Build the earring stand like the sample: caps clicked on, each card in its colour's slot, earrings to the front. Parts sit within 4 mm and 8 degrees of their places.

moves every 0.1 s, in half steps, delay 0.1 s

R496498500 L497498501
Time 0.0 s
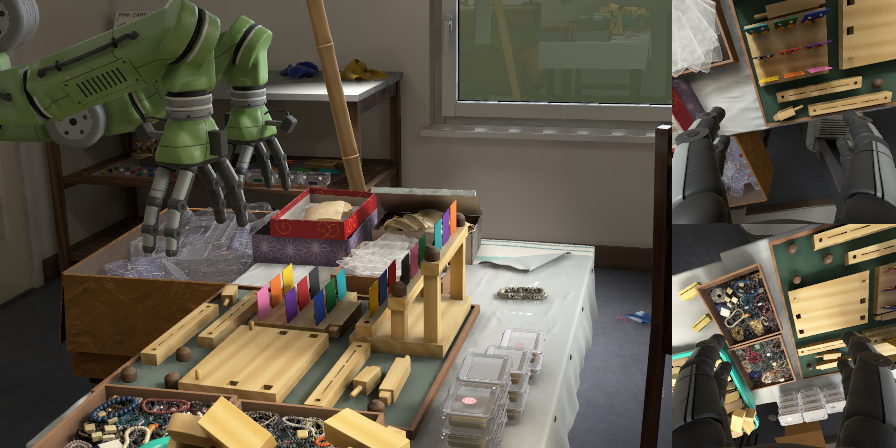C516 R456586560500600500551500586126t518426647i518574647m482574647r482426647e380541567 L464599664500600500449500414126t518574647i518426647m482426647r482574647e392564660

R491498506500494500500t500506500i500494500m500494500r500506500 L502498515
R483498516500482500500t500512500i500489500m500489500r500511500 L514498539
R467514534500466500500t500511500i500489500m500489500r500511500 L526498568
R450542554500446500500t500509499i500489499m500489499r500511499 L534498589
R437562564500436500500t500506500i500489500m500489500r500511500 L538498603
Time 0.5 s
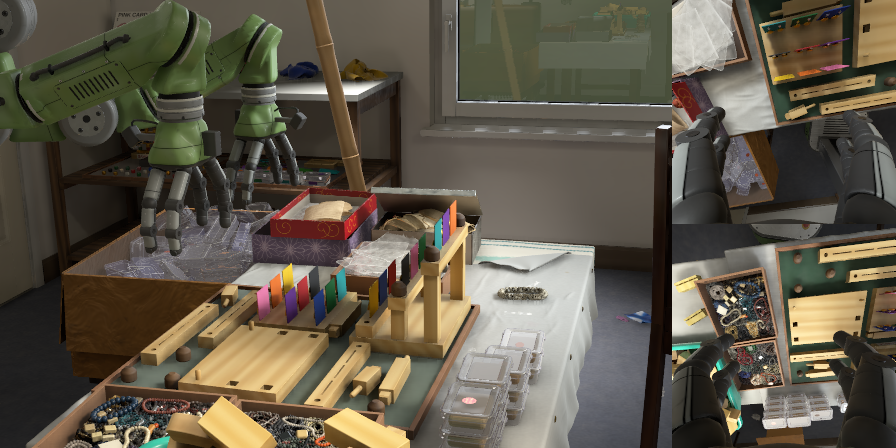C516 R449590567500600500527500596106t518439647i518561647m482561647r482439647e374545571 L470599677499600499449499414126t518574647i518426647m482426647r482574647e399563665

R433570567500436500500t500505500i500489500m500489500r500511500 L540496607
R431572566500438500500t500506500i500488500m500488500r500512500 L540496607e552486549
R429572566501440503500t500507500i500489500m500489500r500511500e464530513 L541496605e553484551
R429572566501442503500t500508500i500489500m500489500r500511500e473510514 L542496603e554484554
R427572565500444500500t500508500i500488500m500488500r500512500e469504512 L542496603e551480558
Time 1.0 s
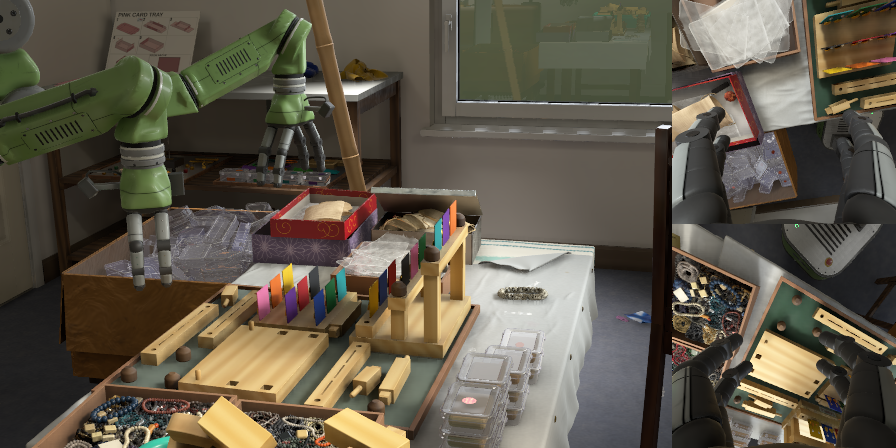C516 R433608584499600500475500597082t518447647i518546647m482546647r482454647e359556577 L480599703499600499449499414126t518574647i518426647m482426647r482574647e410560676

R425574564501448498500t500508500i500488500m500488500r500512500 L533498591
R423574563502450497500t500509500i500489500m500489500r500511500 L524498571
R427572561501452498500t500509500i500495500m500495500r500505500 L513496541
R428574559500454500500t500510500i500496500m500496500r500504500 L505496515
R440570548502462501500t500504500
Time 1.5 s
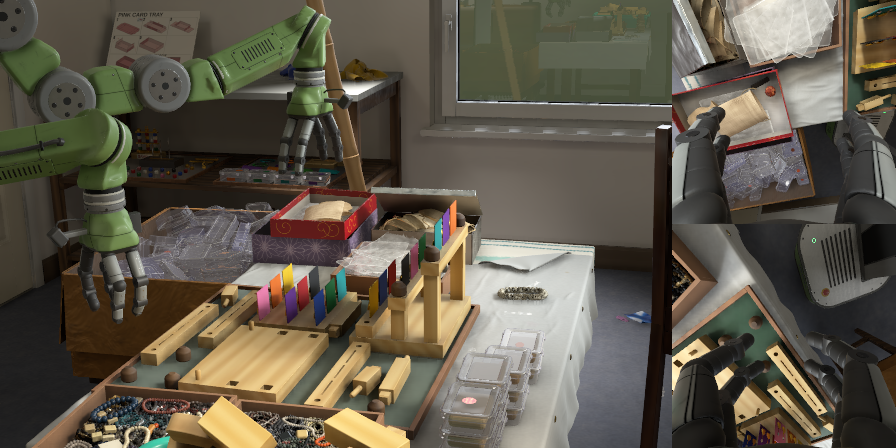C516 R412630603501600499429501570054t518462647i518532647m482532647r482468647e337565581 L488599722499600499449499414126t518574647i518426647m482426647r482574647e421554688

R458558533502474501500t500507499i500486497m500486497r500514497
R477536519502486501500t500503500i500499500m500499500r500501500
R489516507t500505500
hold
hold
